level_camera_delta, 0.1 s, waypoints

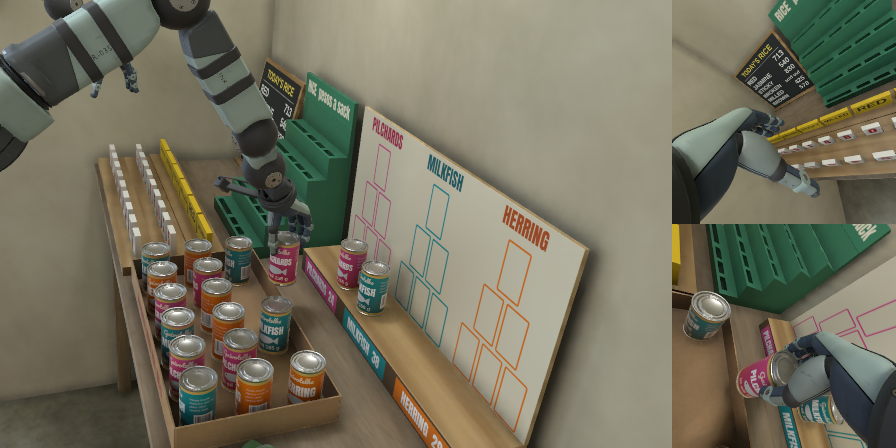R -37 525 1023, 0 100 -1, 51 1 86, 46, tips 13 11 104, 18 69 105, 3 69 105, -11 63 102. L -437 362 1344, 0 100 0, -61 0 -79, 81, tips 13 10 103, 18 -89 104, 3 -89 105, -11 -90 102. Base. Camera 669, 5 42 91, 99 -11 0

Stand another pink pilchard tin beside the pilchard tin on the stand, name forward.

R531501543501540499485t501523496i499486498m500493499r500498500 L501500501 B500500500
